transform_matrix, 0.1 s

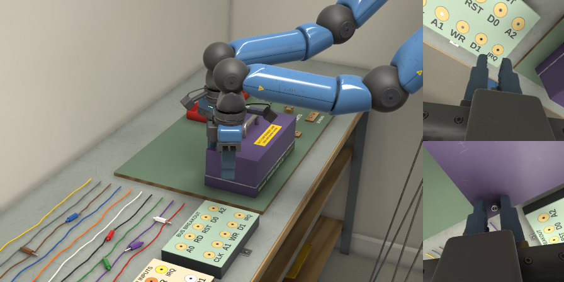R 634 -17 131, -1 0 -100, -65 76 0, 20. L 628 167 159, 0 0 -100, -9 -100 0, 17. Base. Camera 788 1435 873, -9 -89 -45, -100 8 2
right matrix: -0.764 -0.646 -0.008 0.634 -0.646 0.764 -0.002 -0.017 0.007 0.004 -1.000 0.131; gripper: 0.020
left matrix: 0.996 -0.088 -0.004 0.628 -0.088 -0.996 -0.002 0.167 -0.003 0.002 -1.000 0.159; gripper: 0.017
base: 0.000 0.000 0.000

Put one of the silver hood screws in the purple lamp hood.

right matrix: -0.728 -0.686 0.004 0.633 -0.686 0.728 0.002 -0.021 -0.004 -0.001 -1.000 0.151
left matrix: 0.996 -0.088 -0.004 0.628 -0.088 -0.996 -0.001 0.167 -0.004 0.002 -1.000 0.158
